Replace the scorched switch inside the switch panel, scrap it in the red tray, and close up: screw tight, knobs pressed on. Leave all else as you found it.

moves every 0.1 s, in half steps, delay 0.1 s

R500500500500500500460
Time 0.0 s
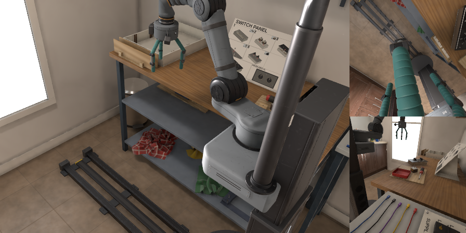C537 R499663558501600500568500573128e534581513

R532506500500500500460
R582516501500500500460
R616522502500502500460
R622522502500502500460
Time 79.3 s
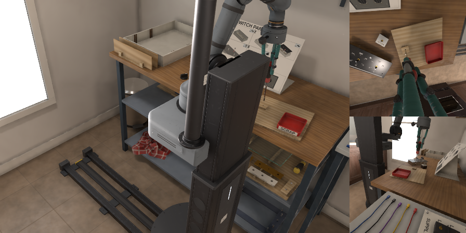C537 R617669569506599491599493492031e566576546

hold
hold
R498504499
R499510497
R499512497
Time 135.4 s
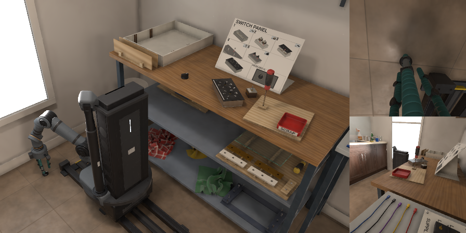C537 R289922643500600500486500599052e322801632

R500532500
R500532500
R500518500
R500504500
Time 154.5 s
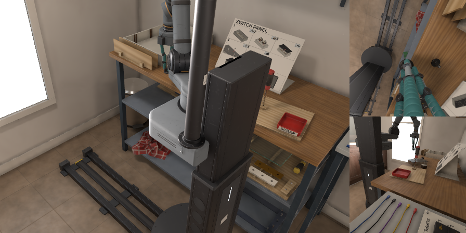C537 R505690605500600499464500593020e513578562

R607520520500510500500
R590530516500508500500
R568542511501506498500
R544556507
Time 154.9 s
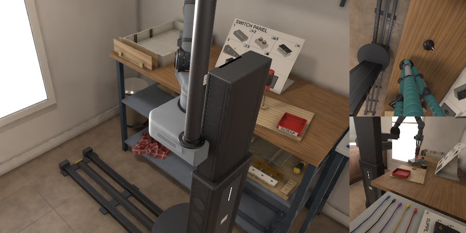C537 R528695610499600499471501596020e526580569

R529566502
R521566501
R515558501
R507540498
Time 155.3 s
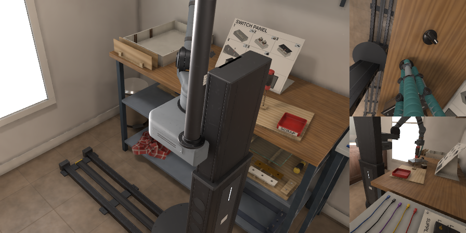C537 R536709611500600499472501596020e532586578

R501524498
R498512499
R498508499502500501514
hold
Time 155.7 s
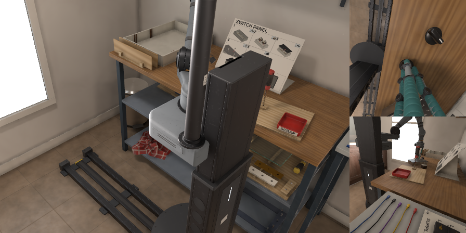C537 R537714611500600500472500596020e533590582

hold
hold
hold
hold
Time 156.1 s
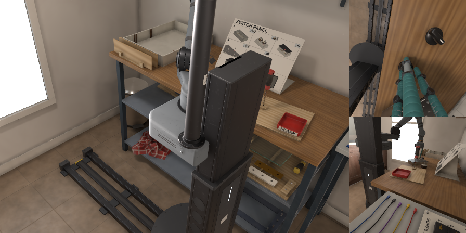C537 R537715610500600500472500596034e533590582

R499460502500500500518
R499418502
R500402500
R503402499498500499532e487462439
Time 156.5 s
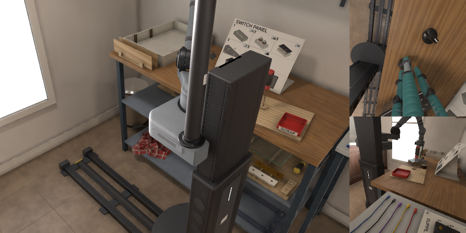C537 R537706611500600500472500596038e532585576

R510402495e492466438
R520400490500504500500e500470439
R539410480500518500500
R555428468497534501500
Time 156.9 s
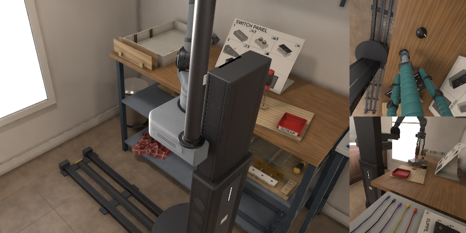C537 R539684609500600501473499596070e531577562

R572450462497556501500
R583466457498572499500
R587474452498580499500
R587476450498582499500
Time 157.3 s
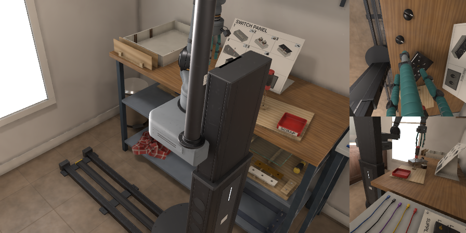C537 R554672601500600501512499599070e535573551

R589476450497582501500
R589478450500582500500
R589478450498582499500
R587478450498582499500
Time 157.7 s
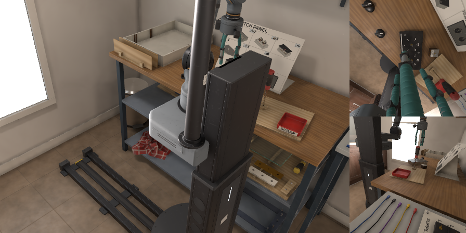C537 R573667591500600501569500572070e541572546

R587478452498580499500
R587480452498574499500
R586484453498562499500
R583490455501548498500
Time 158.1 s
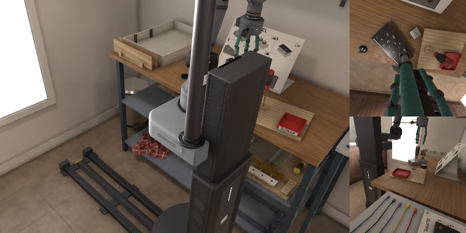C537 R592662580499600500598501519070e549573544

R580496453501530498500
R577500455498516499500
R576504457498506499500
R570506463
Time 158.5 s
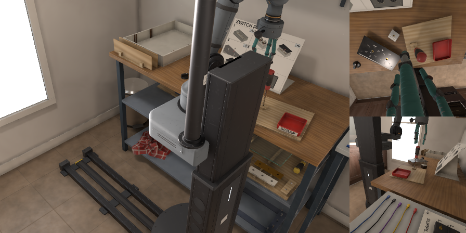C537 R612661568499600500600501492070e564575542

R542504476501500498500
hold
hold
hold
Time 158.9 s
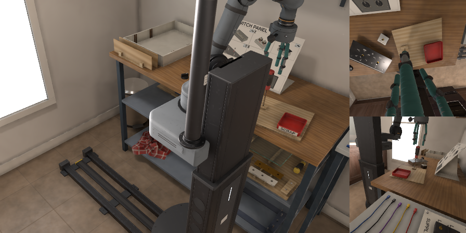C537 R620662564499600500600501492070e568575541

R502500501
hold
R499508502498500499490
R497526508494500498500
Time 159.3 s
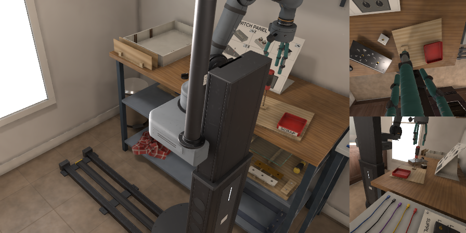C537 R620662564500600500600500492070e568575542

R496538511494500498500
R497542508496500499500
R499542502498500499500
R500542500498500499500
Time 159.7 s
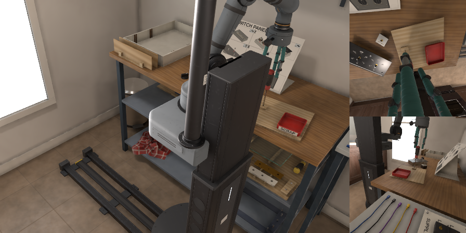C537 R619669566501600496600499492060e569577544

R500532500
R500514500
hold
hold
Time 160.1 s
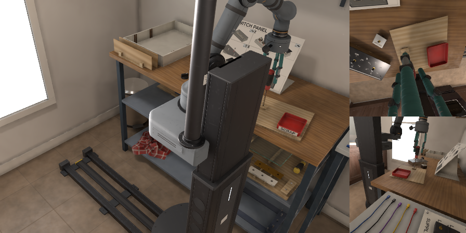C537 R619676566501600495600499492060e571578546

R500500500500500500460
R500500500500500500460
R500500500500500500460
R500500500500500500460
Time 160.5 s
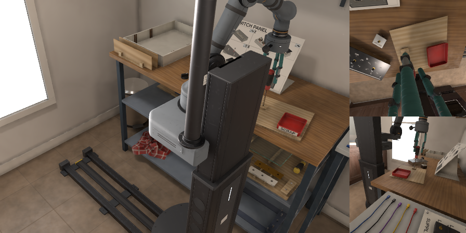C537 R619675566501600495600498492053e570578546

R500500500500500500460
R500500500500500500460
hold
hold
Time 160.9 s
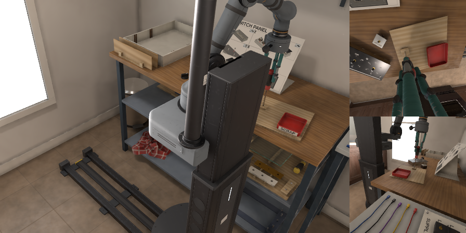C537 R619675566501600495600498492033e570578546

hold
hold
hold
hold
R500490500
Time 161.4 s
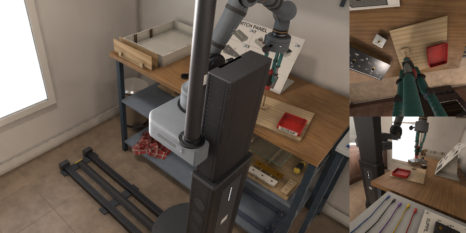C537 R619675566501600495600498492031e570578546

R500480500
R500474500502500501500
R500470500504500501500
R500466500506500502500
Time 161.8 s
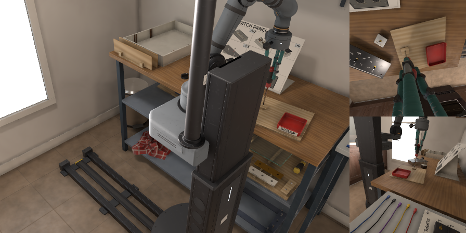C537 R619670566501600497600499492031e569577545

R502466501506500502500
R500478500504500501500
hold
R499500502
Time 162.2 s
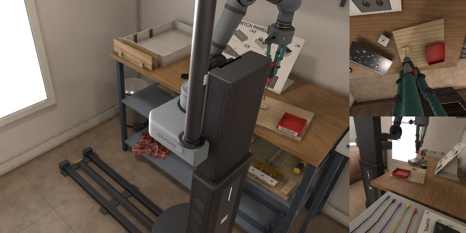C537 R619665566500600500600500492031e568576543

hold
hold
hold
R482488515500542500500
R462476531500584500500
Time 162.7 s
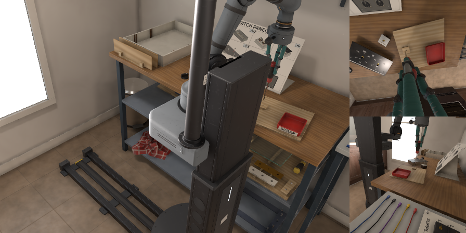C537 R619665566500600500600500492031e568576543

R453472537500598500500
R456476536500598500500
R464482532500598500500
R467488529502598501500
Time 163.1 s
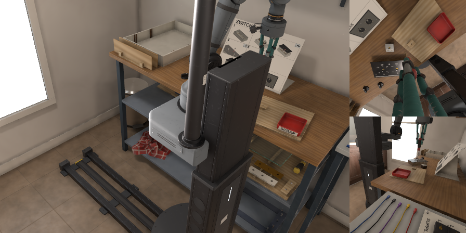C537 R610660574500600500571500430031e560575546

R467492529502598501500
R467494527500598500500
R471498524500598500500
R473500522502598501500
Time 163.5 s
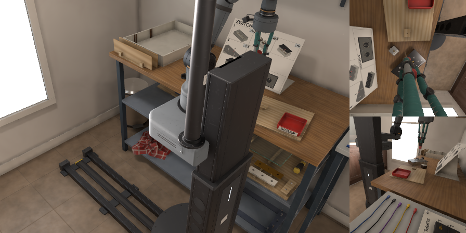C537 R602658580500600500494500400031e553576549

R473500522502598501500
R473500522500598500500
R473500522500598500500
R475500523500598500500
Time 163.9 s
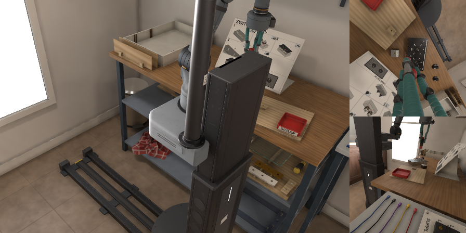C537 R597658585500600500434500425031e550576551

R476500521500598500500
R475500519500600500500
R475500519502600501500
R476502521502596501500
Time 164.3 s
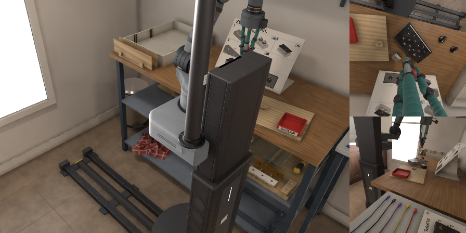C537 R591658589500600499400500491031e547578553

R482516515500570500500
R491532507500540500500
R497524503500518500500
hold
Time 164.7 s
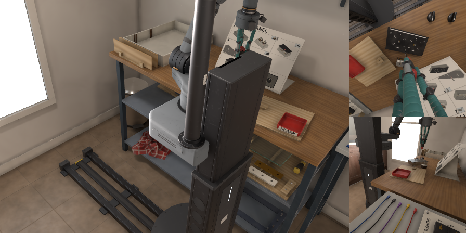C537 R587662593500600500410500543031e544579554

hold
hold
R497510503
R496520505
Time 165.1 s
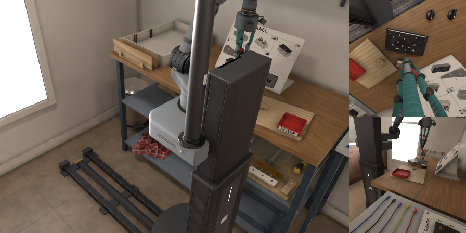C537 R587663593500600500411500545031e544579555

R497522503500502500500
R498520499
R498514499
hold
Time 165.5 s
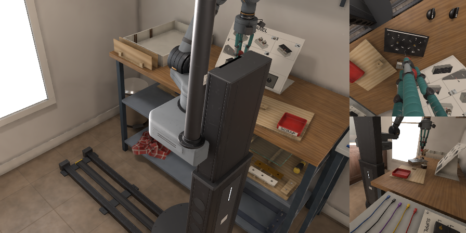C537 R587667593501600500411501546031e544580555

hold
R499508502499454502500
R500508500499410502500
R500508500500396500500
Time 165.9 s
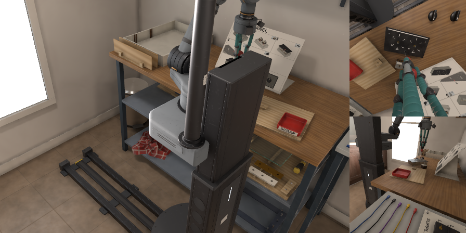C537 R587667593501600500406501533031e544580555

R499508502500396500500
R499508502500396500500
R499508502500394500500
R499508502500394500500
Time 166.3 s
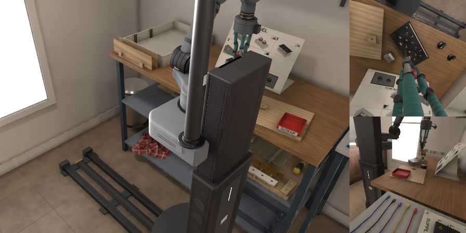C537 R587667593500600499410500456031e545579555

R501508503502394501500
R501508503501394503500
R501508504502394501500
R499508504502394501500
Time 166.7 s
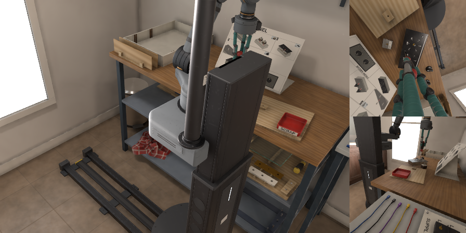C537 R587667593500600499469499405031e546578555

R499508504502394501500
R499508504501394503500
R499508504501394503500
R499508504501396503500
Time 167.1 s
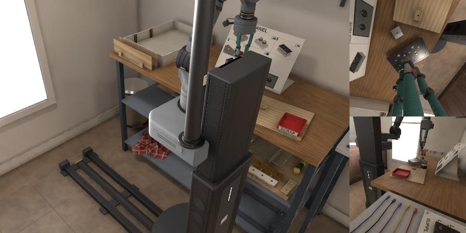C537 R587667593501600499555499417031e547577554

R497508503501396503500
R497508503501394503500
R497508503501394503500
R497508501501394503500
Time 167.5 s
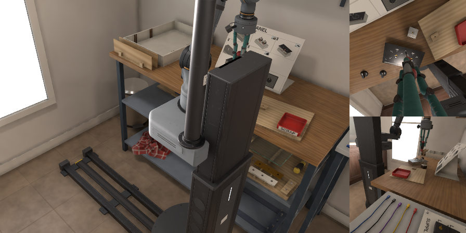C537 R587667593501600499596499472031e548576553

R499508502499394502500
R499508504499396502500
R499508504499396502500
R499508502502394501500
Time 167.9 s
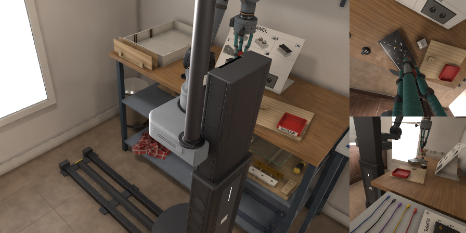C537 R587667593501600499582500557031e550575552

R497508501502400501500
R499510504502438501500
hold
hold
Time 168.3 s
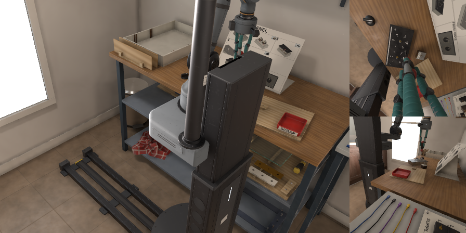C537 R587667593501600499539500592031e551574551

hold
R499492502
R499478504501506503500
R499478502502544501500
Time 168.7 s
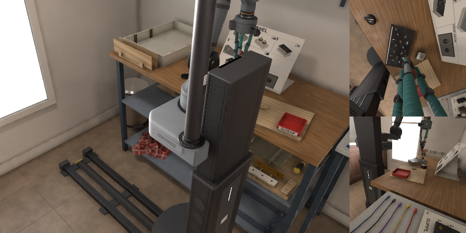C537 R587665593501600499538500592031e551574551

R501492498502584501500
R500500500500600500500
R500500500500602500500
R500500500500604500500
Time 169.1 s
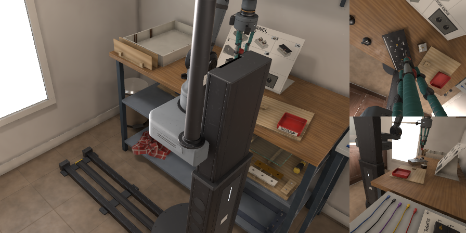C537 R587664593500600500585500553031e550574551

R500498500500604500500
R500500500500602500500
R500500500500602500500
R500500500500604500500
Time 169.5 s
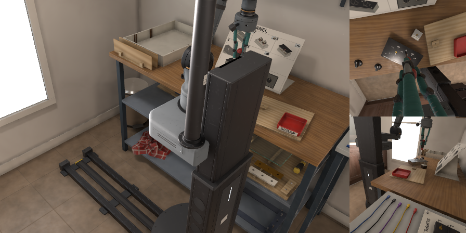C537 R587664593500600500597500476031e548575552

R500500500500604500500
R501500498500604500500
R503498499501604498500
R500500500501604498500
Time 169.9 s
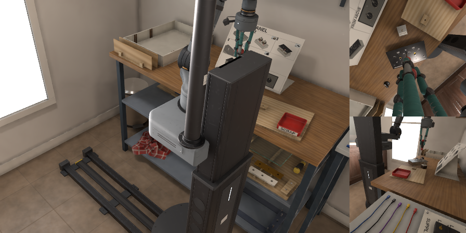C537 R587663593500600500541500409031e547576553

R497500501502604501500
R500500500502602501500
R501500498500602500500
R500500500500604500500
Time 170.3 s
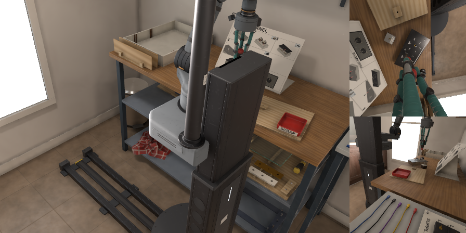C537 R587664593500600500473500404031e546577554

R500500500500604500500
R500500500500604500500
R500500500500604500500
R500500500500602500500
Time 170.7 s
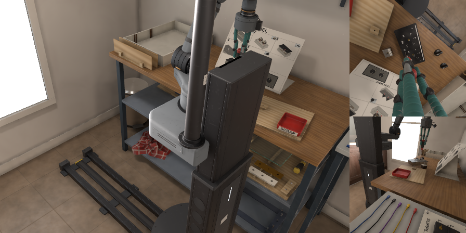C537 R587664593500600500412500452031e545578554

R500498500500602500500
R500498500500604500500
R500500500500598500500
R498502499500560500500
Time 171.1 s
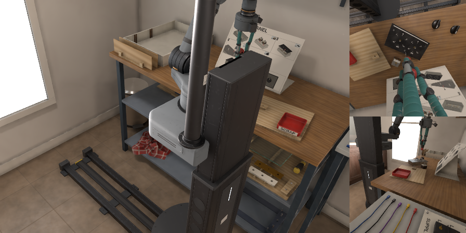C537 R587663593500600500404500529031e544579555

R500500500
R500498500500502500500
hold
R501500498500500500500
R501506496
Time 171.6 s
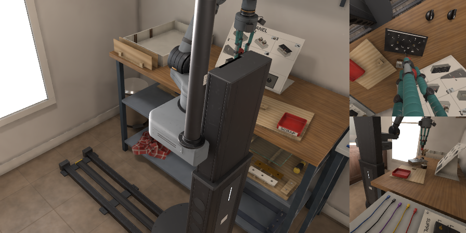C537 R587663593500600500411500545031e544580555

R504512495
R503518497
R500520500500494500500
R498512499500456500500
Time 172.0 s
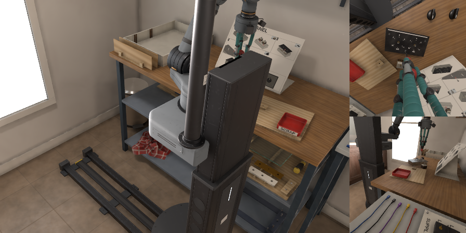C537 R587666593500600500411500545031e544580555

R500508500500416500500
R499508502498400499500
R499508502498396499500
R500508500499394502500
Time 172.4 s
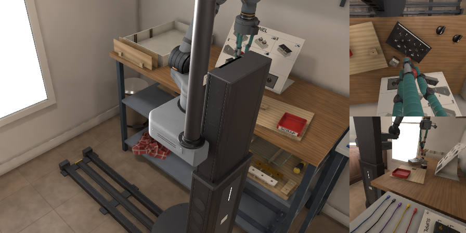C537 R587667593501600500400501495031e544579555

R500508500499394502500
R500508500499396502500
R498508499500394500500
R497508501498394499500
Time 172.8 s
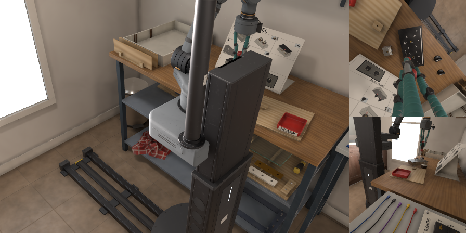C537 R587667592500600500442500418031e545578554

R499508502497396501500
R500508500497396501500
R500508500499394502500
R498508499499394502500
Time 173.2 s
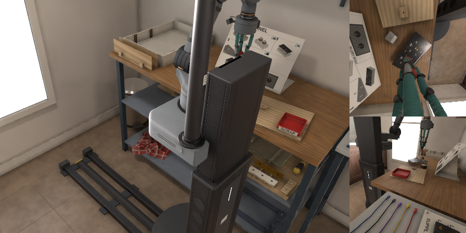C537 R587667593501600500518500402031e546577554

R498508499498394499500
R498508499498394499500
R500508500497396501500
R500508500497396501500
